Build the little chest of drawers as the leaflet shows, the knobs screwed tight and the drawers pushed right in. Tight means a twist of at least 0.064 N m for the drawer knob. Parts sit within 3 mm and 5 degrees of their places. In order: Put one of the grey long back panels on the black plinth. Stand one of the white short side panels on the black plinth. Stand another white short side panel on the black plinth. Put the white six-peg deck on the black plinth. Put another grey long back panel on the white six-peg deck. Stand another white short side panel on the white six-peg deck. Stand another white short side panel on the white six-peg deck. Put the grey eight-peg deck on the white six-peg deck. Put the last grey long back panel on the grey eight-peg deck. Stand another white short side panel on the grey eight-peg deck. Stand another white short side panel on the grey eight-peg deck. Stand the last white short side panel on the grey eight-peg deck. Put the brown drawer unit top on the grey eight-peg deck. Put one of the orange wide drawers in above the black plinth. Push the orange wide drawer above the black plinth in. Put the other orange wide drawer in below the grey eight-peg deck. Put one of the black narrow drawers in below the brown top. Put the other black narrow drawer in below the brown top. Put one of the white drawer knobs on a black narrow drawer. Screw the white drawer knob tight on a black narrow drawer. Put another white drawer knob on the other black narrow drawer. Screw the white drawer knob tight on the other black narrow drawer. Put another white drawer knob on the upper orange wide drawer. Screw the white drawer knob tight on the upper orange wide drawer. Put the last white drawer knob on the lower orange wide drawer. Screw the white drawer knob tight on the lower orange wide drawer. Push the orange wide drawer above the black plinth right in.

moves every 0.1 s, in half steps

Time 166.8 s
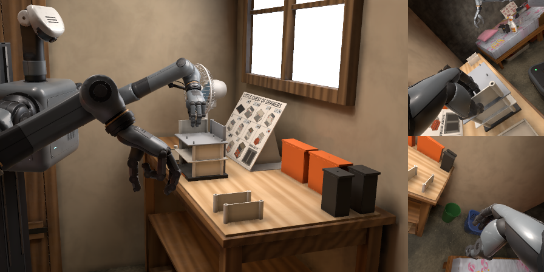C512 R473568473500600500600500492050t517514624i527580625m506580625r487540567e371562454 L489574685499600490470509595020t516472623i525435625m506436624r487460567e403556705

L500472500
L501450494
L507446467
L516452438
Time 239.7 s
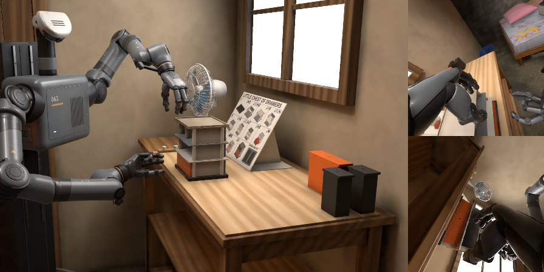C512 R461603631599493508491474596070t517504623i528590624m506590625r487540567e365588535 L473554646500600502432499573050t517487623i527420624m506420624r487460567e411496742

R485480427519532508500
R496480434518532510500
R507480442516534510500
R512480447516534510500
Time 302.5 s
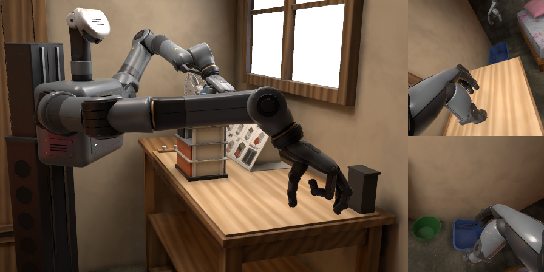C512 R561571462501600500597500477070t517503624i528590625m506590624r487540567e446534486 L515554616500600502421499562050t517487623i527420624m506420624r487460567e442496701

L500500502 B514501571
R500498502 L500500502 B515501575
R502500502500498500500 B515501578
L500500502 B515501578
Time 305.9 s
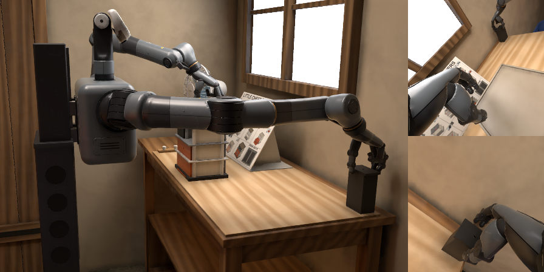C512 R622585569501600501595499532070t517503624i528590625m506590624r487540567e514540530 L504554678499600501401499512050t517487623i527420624m506420624r487460567e396496712

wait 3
Rt500505500i500496500m500495500
hold
Rt500505500i500496500m500495500
Rt500505500i500496500m500495500
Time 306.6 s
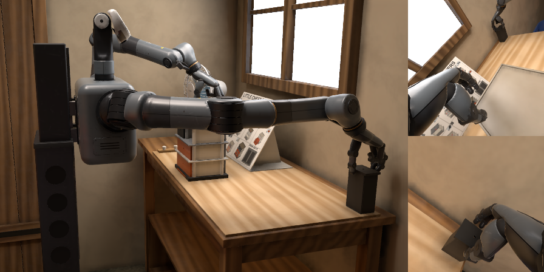C512 R622585569501600501595499532061t517508624i527586625m506585625r487540567e514540530 L504554678499600501401499512050t517487623i527420624m506420624r487460567e396496712

Rt500505500i500496500m500495500
Rt500504500i500496500m500495500
Rt500504500i500496500m500495500
Rt500499500i500495500m500495500
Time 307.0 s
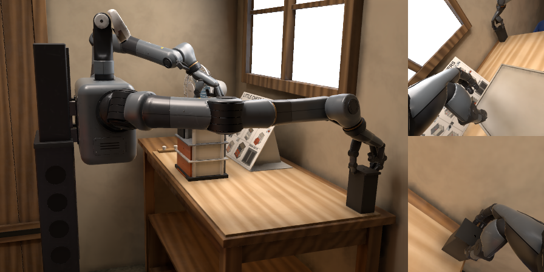C512 R622585569501600501595499532052t517512624i527582625m506580625r487540567e514540530 L504554678499600501401499512050t517487623i527420624m506420624r487460567e396496712

Ri500495500m500501500
Ri500495500m500501500
Ri500498500
Rt500508499i500498499m500496499r500500499
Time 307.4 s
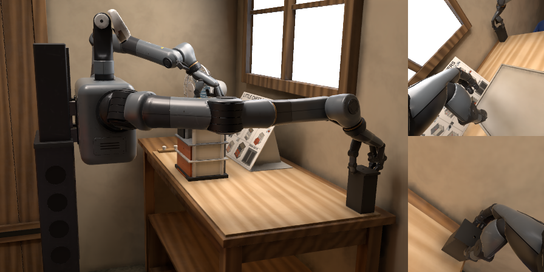C512 R622585569501600501595499532052t517510624i526577625m506580625r487540567e514540530 L504554678499600501401499512050t517487623i527420624m506420624r487460567e396496712

Rt501515499i500495499m500492499r500500497
Rt501519498i499492499m500491498
R498486500t501517498i499491499r500500497
R498460500t501518498i499489499m500490498r500500497
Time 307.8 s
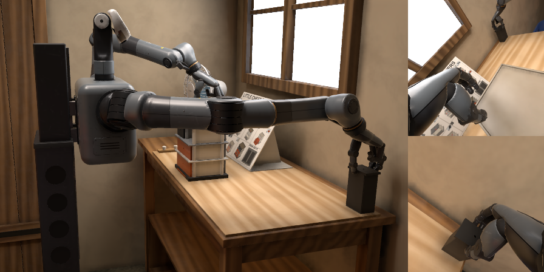C512 R622584569501600501595499532048t517513623i526577625m506577624r487540564e514539530 L504554678499600501401499512050t517487623i527420624m506420624r487460567e396496712

R486440507500496500500r500500497
R464434523500492500500m500491498r500500497
R443440537500486500500e480468461
R427446545500482500500i499491498r500501497e477470456
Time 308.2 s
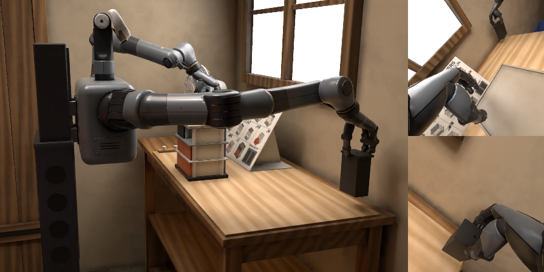C512 R615571574501600501593499537048t517512624i526576625m506577624r487540560e511534524 L504554678499600501401499512050t517487623i527420624m506420624r487460567e396496712

R419452550500480502500e474474460
R417456553500480502500e477478466
R416454555500480502500r500501499e479480473
R416452555500480502500e482478480
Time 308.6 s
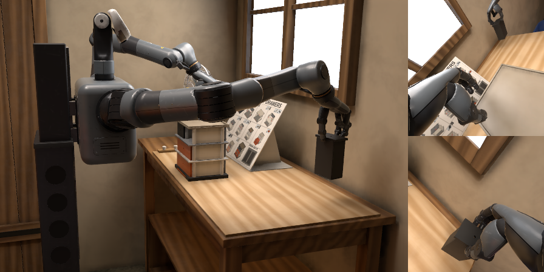C512 R598562585501600500587499550048t517512624i526576624m506577624r487541558e506529516 L504554678499600501401499512050t517487623i527420624m506420624r487460567e396496712

R417452553500478502500
R415454553500478502500
R415452553500480502500
R417454553500480502500
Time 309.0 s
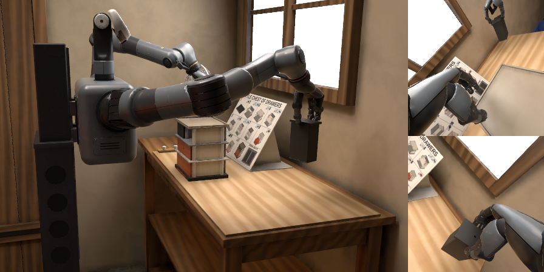C512 R582553595501600500579499562048t517512624i526576624m506577624r487542557e503525514 L504554678499600501401499512050t517487623i527420624m506420624r487460567e396496712

R417454553502478502500
R417452553502478500500
R417452553500480500500e498476508
R416452555500480502500
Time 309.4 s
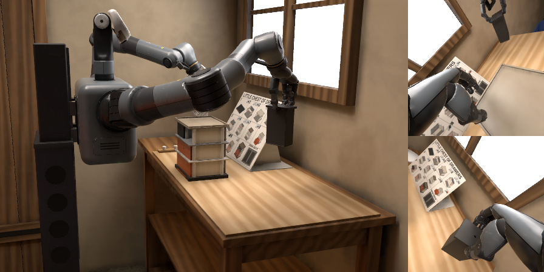C512 R561542608501600500567499574048t517512624i526576624m506577624r487542557e502521514 L504554678499600501401499512050t517487623i527420624m506420624r487460567e396496712

R417454553500480502500
R419454554500480502500
R419454552500480502500
R419454552500480500500
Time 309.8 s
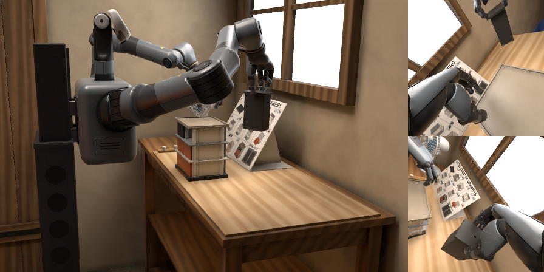C512 R543532620501600500555500583048t517512624i526576624m506577624r487542557e504517519 L504554678499600501401499512050t517487623i527420624m506420624r487460567e396496712

R426460547500482500500
R443468537502486502500
R467480521502490502500
R486490507
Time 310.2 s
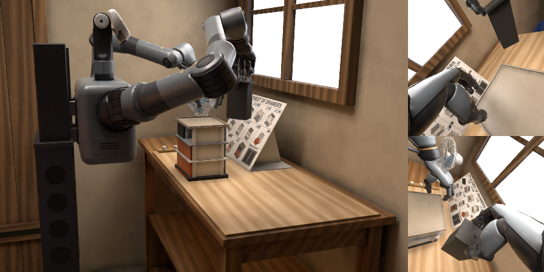C512 R531525627500600500546500589048t517512624i526576624m506577624r487542557e506514524 L504554678499600501401499512050t517487623i527420624m506420624r487460567e396496712

hold
hold
hold
B498500502
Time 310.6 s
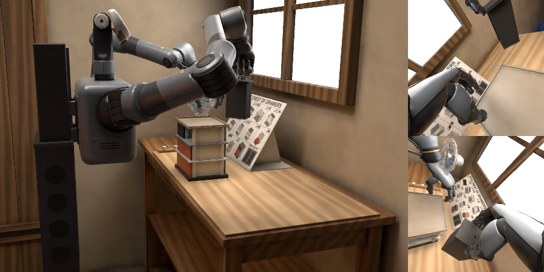C512 R530525628500600500545500589048t517512624i526576624m506577624r487542557e506514524 L504554678499600501401499512050t517487623i527420624m506420624r487460567e396496712

B494500509
B487500519
B480499529
R493496503 B473499538
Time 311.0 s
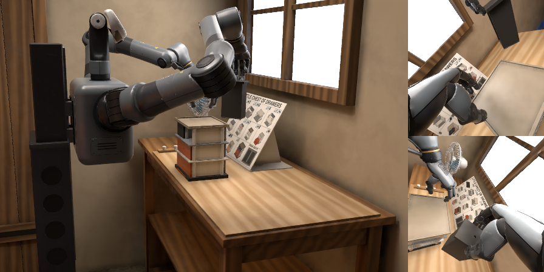C512 R525525632500600501541500591048t517512624i526576624m506577624r487542557e505514527 L496555681499600501400498508050t517487623i527420624m506420624r487460567e386496710

L494498501 B466499546
B460498552
R496498499 L496498499 B456498560
Re496492499 B452497566
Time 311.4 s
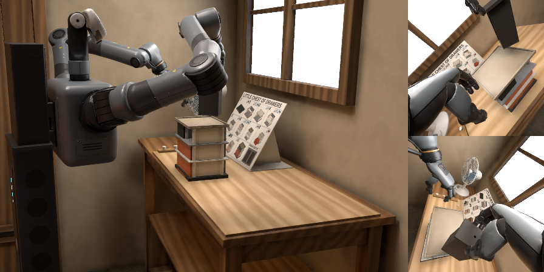C512 R503525644500600500526500597048t517512624i526576624m506577624r487542557e500514537 L467554687499600501400499492050t517487623i527420624m506420624r487460567e353496699

Rt503519498r500501499 B447496571
B444496575
R495496497500500498500 B442496576
B440496579
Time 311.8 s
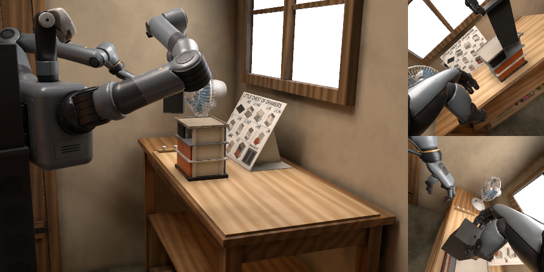C512 R473525654500600500507500600048t518512624i526577624m506577624r486543556e490513549 L429554689499600501404499473050t517487623i527420624m506420624r487460567e311497674

B440495581
B440495581
L498500500 B441495579
B443496574
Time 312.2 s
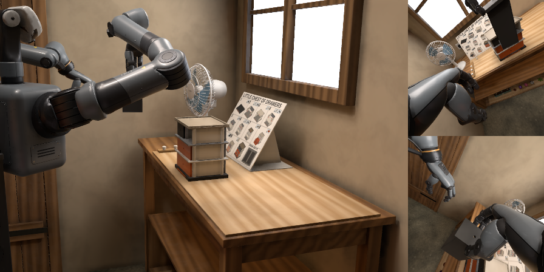C512 R429525657500600500479500598048t518512624i526577624m506577624r486543556e476513560 L377554679499600500415499447050t517487623i527420624m506420624r487460567e271497637

Rt500519497 B446496571
L504500499 B450496567
B454497562
B459497553
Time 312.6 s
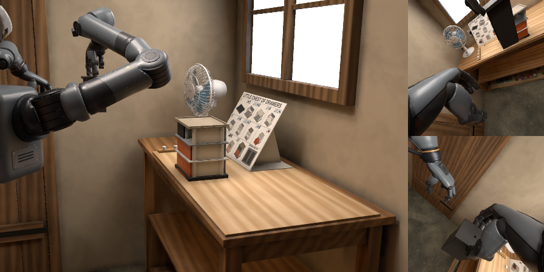C512 R400525651500600501461500592048t517513624i526577624m506577625r486543556e463513566 L345554663498600500427499432050t517487623i527420624m506420624r487460567e247497599

R504500501 B464498546
L504500501 B470498539
R506500501 L504500501 B477499529
B484499520
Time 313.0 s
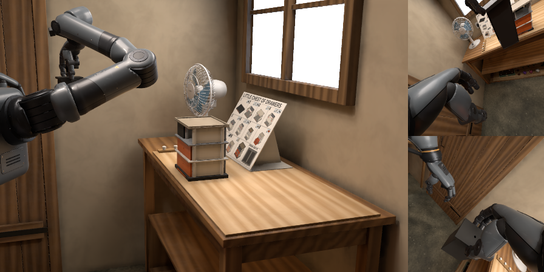C512 R379524643500600501448499586048t517513624i526577624m506577625r486543556e454513568 L322554647499600500437499422050t517487623i527420624m506420624r487460567e236496574

B491499512
R503502503 L503502503
hold
L502500502
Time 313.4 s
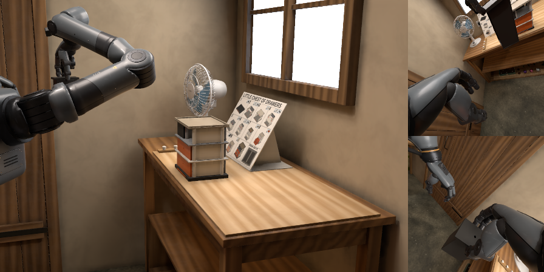C512 R377525642500600501447500585048t517513624i526577624m506577625r486543556e453513567 L320555645498600500438499421050t517487623i527420624m506420624r487460567e235496570

hold
hold
hold
hold
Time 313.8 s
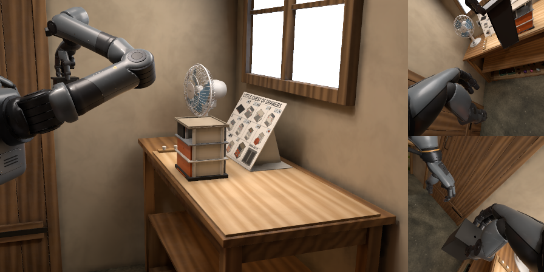C512 R376525642500600501447499585048t517513624i526577624m506577625r486543556e453513568 L320554645498600500439499421050t517487623i527420624m506420624r487460567e235496569

hold
hold
hold
R514486509511496498500 B500500500
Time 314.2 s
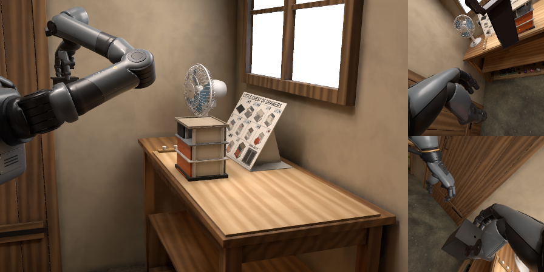C512 R376525642500600501446499584048t517513624i526577624m506577625r486543556e453513568 L320554645498600500439499421050t517487623i527420624m506420624r487460567e235496569

R532472523521492496500
R544460532528490496500
R550456535532488495500t503518498
R553456538534488495500
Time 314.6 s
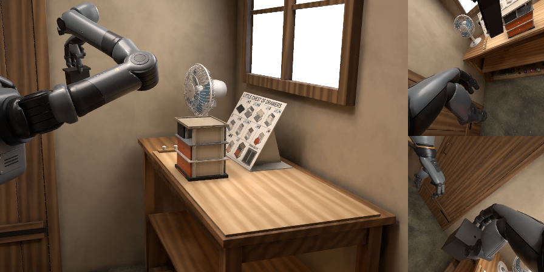C512 R386516650503597523439483577048t517512624i526577624m506577625r486543556e456514564 L320554645498600500439499421050t517487623i527420624m506420624r487460567e235496569

R553456540534488495500
R553458538536490496500
R553460536536492496500
R552472532536496494500t500519497
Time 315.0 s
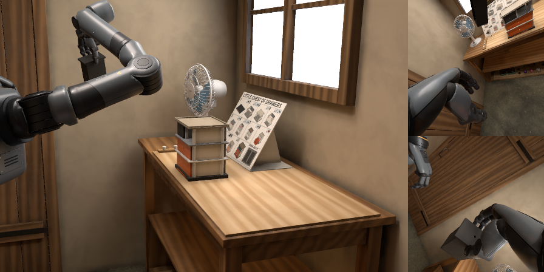C512 R398507660504588548433466566048t518512624i526577624m506576625r486543556e459517560 L320554645498600500439499421050t517487623i527420624m506420624r487460567e235496569

R551482528536500494500e519512459
R548496523536506496500
R547504519535510498500
R544514514535514498500
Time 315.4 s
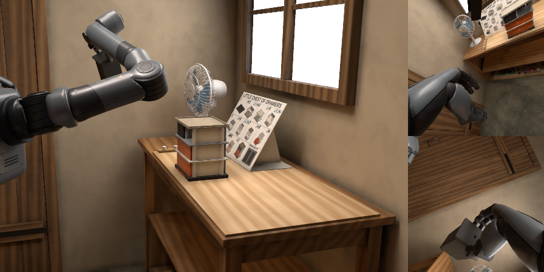C512 R409506665510572569435452559048t517512624i526577624m506577625r486543556e463520550 L320554645498600500439499421050t517487623i527420624m506420624r487460567e235496569

R543522509533518497500
R540528507531518499500
R536532504531520499500
R532534503531522499500
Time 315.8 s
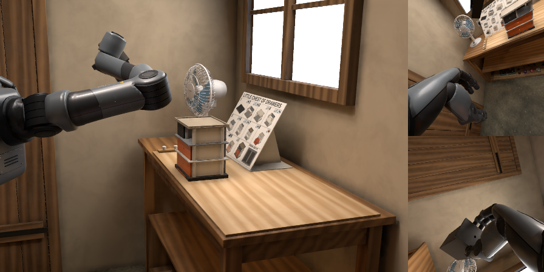C512 R418511667522554582443439555048t517512624i526577624m506577625r486543556e466525541 L320554645498600500439499421050t517487623i527420624m506420624r487460567e235496569

R532536503531522499500
R532536503531522501500
R534536503531522501500
R536536504531522501500
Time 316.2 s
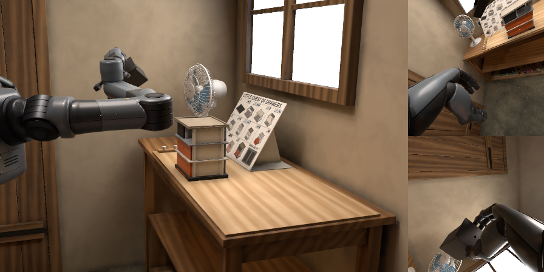C512 R424518668533537587450429550048t517512624i526577624m506577625r486543556e468540541 L320554645498600500439499421050t517487623i527420624m506420624r487460567e235496569

R536536502531524501500e495588511
R533538499531526501500e489590512
R531538497529526500500e483594513
R530544492528526502500e478592507
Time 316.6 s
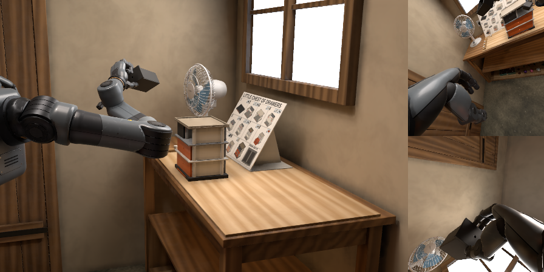C512 R433527667550517585460418540048t517512624i526577624m506577625r486543556e466559543 L320554645498600500439499421050t517487623i527420624m506420624r487460567e235496569

R529546488528526504500e474582505
R527550481528528504500e473572502
R522554476525528506500e473564500
R517560467525528508500e472558496
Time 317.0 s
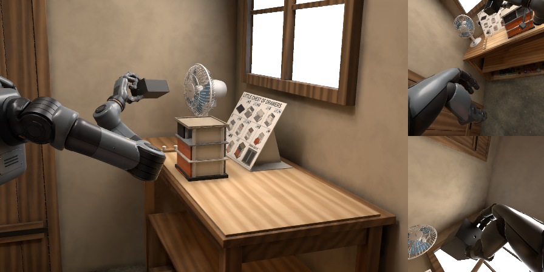C512 R438537663564505577469410531048t517512624i526577624m506577625r486543556e460575543 L320554645498600500439499421050t517487623i527420624m506420624r487460567e235496569

R513564458523530509500e471556494
R509568451522530511500e467556491
R508570446522530511500e465554490
R508572446520530511500e463550492
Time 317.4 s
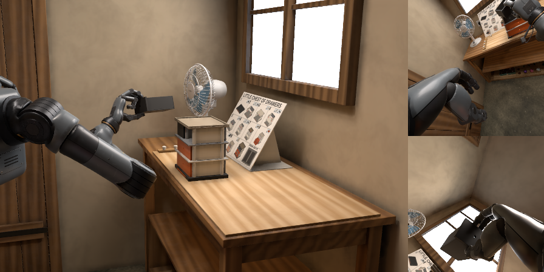C512 R441553651580498560483403519048t517512624i526577624m506577625r486543556e454587540 L320554645498600500439499421050t517487623i527420624m506420624r487460567e235496569

R508572446520530513500e462548494
R508572446520532513500
R510570447520532513500
R509566451520530513500
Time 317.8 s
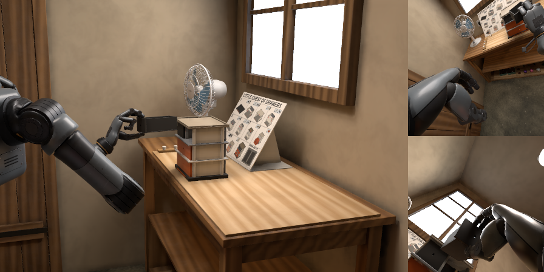C512 R443569638591498542495400507048t517512624i526577624m506577625r486543556e445597538 L320554645498600500439499421050t517487623i527420624m506420624r487460567e235496569

R511558457518526512500
R523538478511518506500
R533516497503508503500
R526504504
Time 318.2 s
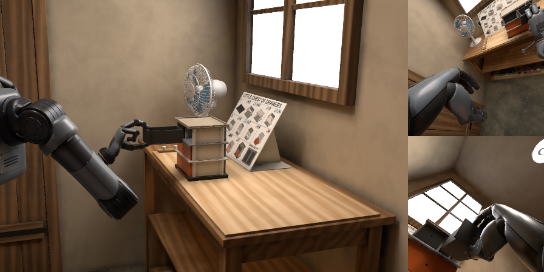C512 R448576634595499532499400500048t517512624i526577624m506577625r486543556e441601537 L320554645498600500439499421050t517487623i527420624m506420624r487460567e235496569

R510500502500502502500
hold
hold
hold
hold
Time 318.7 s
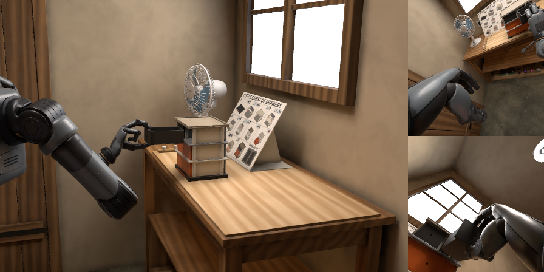C512 R449576634595500531500400500048t517512624i526577624m506577625r486543556e441601537 L320554645498600500439499421050t517487623i527420624m506420624r487460567e235496569

R509502504501502496500
R521502509501504494500
R528502512
R532500511500502500500
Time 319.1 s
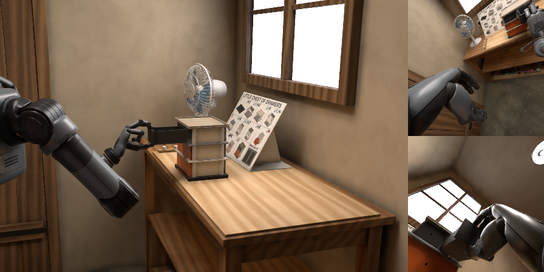C512 R452576636595498530498400500048t517512624i526577624m506577625r486543556e442600539 L320554645498600500439499421050t517487623i527420624m506420624r487460567e235496569

R535500510
R534500512
R542500515
R551500517
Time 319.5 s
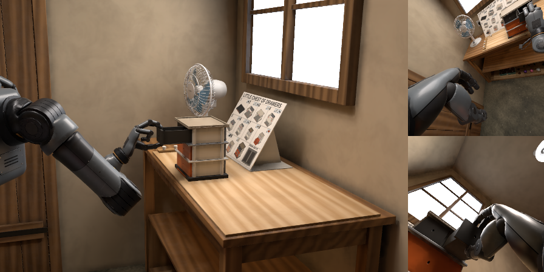C512 R461576639596498529498400500048t517512624i526577624m506577625r486543556e443598539 L320554645498600500439499421050t517487623i527420624m506420624r487460567e235496569

R559500519
R559500519e517482508
R553500518e514482509
R544502514
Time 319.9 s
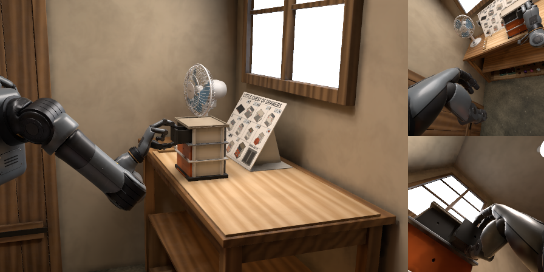C512 R473576643596498529498400500048t517512624i526577624m506577625r486543556e446595541 L320554645498600500439499421050t517487623i527420624m506420624r487460567e235496569

R525500508t503519497i500492499m500491497
R508500502
hold
hold
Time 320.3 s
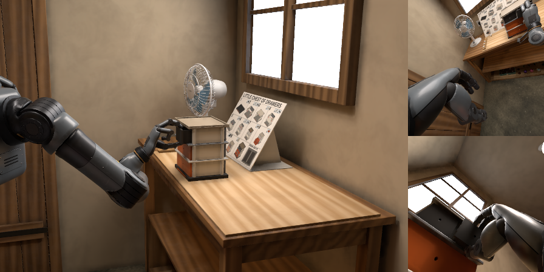C512 R477576644596498529498400500048t518513623i526577625m506577624r486543556e447594542 L320554645498600500439499421050t517487623i527420624m506420624r487460567e235496569

Rt501514499i500493500m500493499
Rt500505500i500498500m500498500
Rt500499500i500501500m500501500
Rt500499500
Rt500499500i500502500m500502500
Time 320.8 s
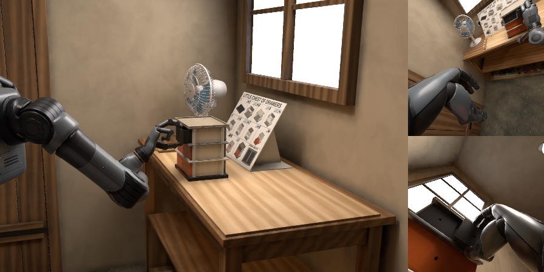C512 R477577644596498529498400500052t518510624i526579625m506579625r486543556e447594542 L320554645498600500439499421050t517487623i527420624m506420624r487460567e235496569

Rt500498500i500502500m500502500
Rt500495500i501506500m500506500r500499502
Ri501506500m500507500r500499505
Rt500499500m500505500r500499505
Ri500502500r500499505
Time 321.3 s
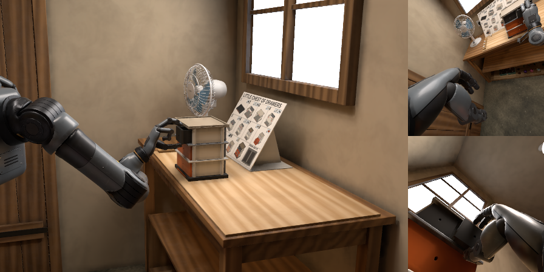C512 R477577644596498529498400500062t517506624i527585625m506585625r487542561e447594542 L320554645498600500439499421050t517487623i527420624m506420624r487460567e235496569

Rt499501500r500499505
R500502500r500499504
Rr500499503
hold
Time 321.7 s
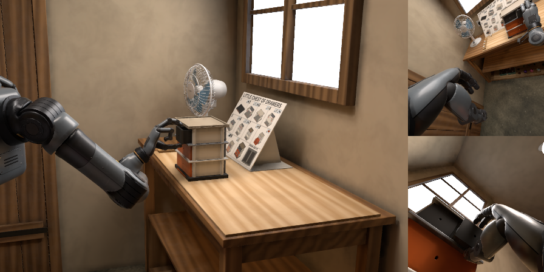C512 R477577644596498529498400500062t517507624i527585625m506586624r487540566e447594542 L320554645498600500439499421050t517487623i527420624m506420624r487460567e235496569

hold
R498500500
R496500499
R490500498
R485498495
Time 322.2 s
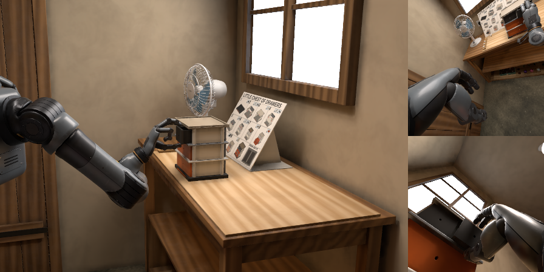C512 R476577644596498529498400500062t517507624i527585625m506586624r487540567e447595542 L320554645498600500439499421050t517487623i527420624m506420624r487460567e235496569

R481500492
R479500491
R487500495
hold
